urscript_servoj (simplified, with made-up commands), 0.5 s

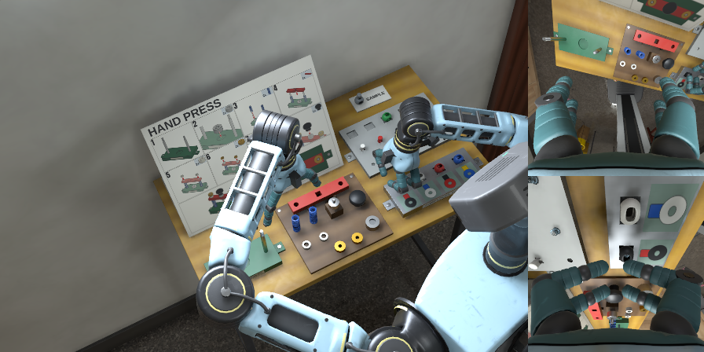R joints 32 43 -41 114 -120 95 63, 430 -158 34, 5 20 -98, -97 24 0, 15, tips 19 -16 109, 19 16 109, -19 15 109, -19 -15 109. L joints 106 36 -90 97 -76 97 -28, 465 121 244, 0 0 -100, 0 -100 0, 112, tips 19 66 131, 19 -66 131, -19 -66 131, -19 66 131. Torso joints 676. Base. Camera -139 514 1458, 47 -27 -84, -64 -77 -11
right: servoj([0.5607, 0.7488, -0.7196, 1.9955, -2.0964, 1.6607, 1.1065])
right: rq_move(221)
right: set_thumb([0.019, -0.016, 0.109])
right: set_index([0.019, 0.016, 0.109])
right: set_middle([-0.019, 0.015, 0.109])
right: set_ring([-0.019, -0.015, 0.109])
left: servoj([1.8558, 0.6279, -1.5762, 1.7001, -1.3209, 1.6997, -0.4817])
left: rq_move(0)
left: set_thumb([0.019, 0.066, 0.131])
left: set_index([0.019, -0.066, 0.131])
left: set_middle([-0.019, -0.066, 0.131])
left: set_ring([-0.019, 0.066, 0.131])
set_torso([0.676])
set_base([0.000, 0.000, 0.0000])

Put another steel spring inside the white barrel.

right: servoj([0.6623, 0.7055, -0.7194, 1.6804, -2.0768, 1.6001, 0.8766])
right: rq_move(220)
left: servoj([1.8563, 0.6287, -1.5759, 1.7019, -1.3204, 1.7000, -0.4806])
set_base([0.000, 0.000, 0.0003])
